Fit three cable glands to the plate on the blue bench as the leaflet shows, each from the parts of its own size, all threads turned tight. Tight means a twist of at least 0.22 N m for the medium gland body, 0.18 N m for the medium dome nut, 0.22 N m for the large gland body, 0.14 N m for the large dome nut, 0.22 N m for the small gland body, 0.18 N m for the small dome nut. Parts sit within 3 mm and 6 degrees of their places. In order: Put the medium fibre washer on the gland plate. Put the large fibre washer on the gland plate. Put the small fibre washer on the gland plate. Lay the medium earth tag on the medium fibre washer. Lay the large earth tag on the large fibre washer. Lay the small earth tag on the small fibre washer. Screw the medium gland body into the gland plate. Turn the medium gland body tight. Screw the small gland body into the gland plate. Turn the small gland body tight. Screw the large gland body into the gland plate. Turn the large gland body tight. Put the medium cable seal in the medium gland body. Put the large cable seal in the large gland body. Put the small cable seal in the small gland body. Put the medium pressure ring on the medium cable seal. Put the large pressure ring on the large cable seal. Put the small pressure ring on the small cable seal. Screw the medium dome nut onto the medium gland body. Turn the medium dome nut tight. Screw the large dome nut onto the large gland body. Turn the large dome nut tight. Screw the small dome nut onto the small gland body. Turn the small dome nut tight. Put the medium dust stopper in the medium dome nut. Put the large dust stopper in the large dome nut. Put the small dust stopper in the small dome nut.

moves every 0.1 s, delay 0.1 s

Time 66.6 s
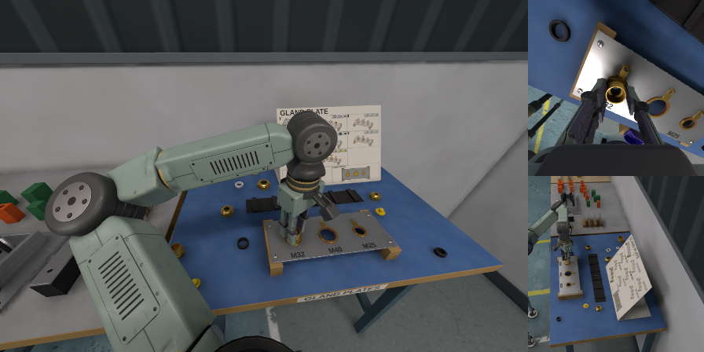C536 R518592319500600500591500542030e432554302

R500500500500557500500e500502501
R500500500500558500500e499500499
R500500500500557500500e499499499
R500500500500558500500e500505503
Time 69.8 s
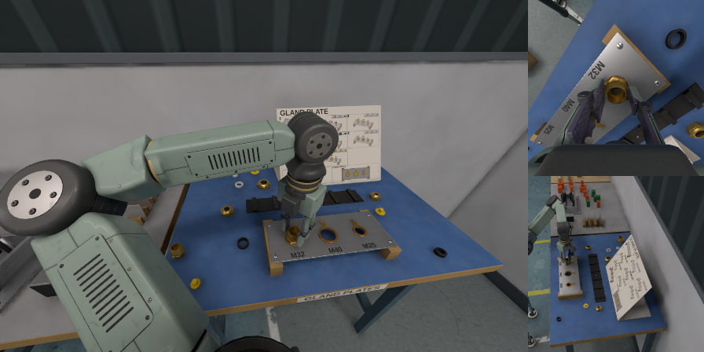C536 R518592319499600500413500549037e432544295

R500500500500443500500e499504502
R500500500500444500500e499502501
R500500501500442500500e499500499
R500500500500443500500e499500499
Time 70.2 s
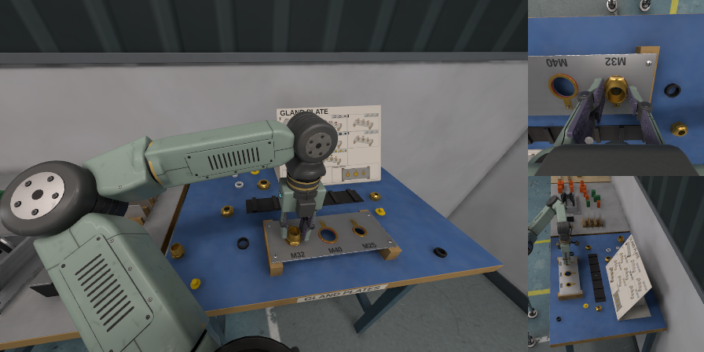C536 R517592319500600500405500469037e432544295

R500500500500443500500e499501500
R500500500500443500500e500494496
R500500500500443500500e500494496
R500500500500447500500e500490492
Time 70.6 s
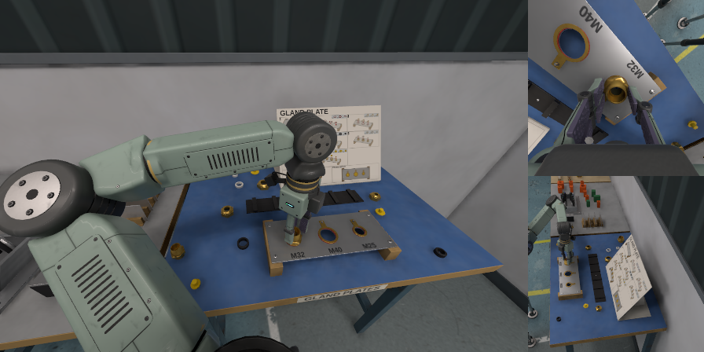C536 R517592319500600500458500409037e431543294

R500500500500466500500
hold
hold
hold
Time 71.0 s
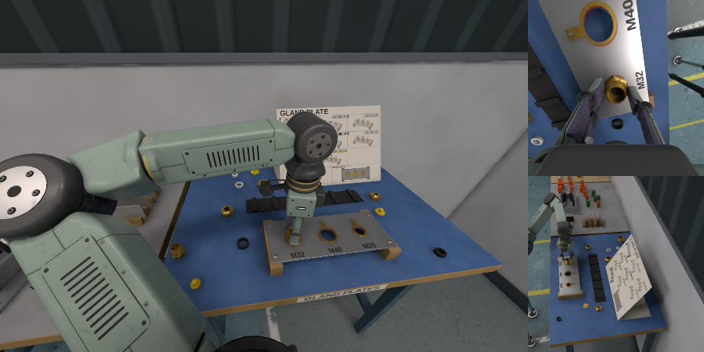C536 R517592319500600500487500401037e432540292

R500500500500506500486
R500500500500513500500
R500500500500522500500
R500500500500531500500e499521515
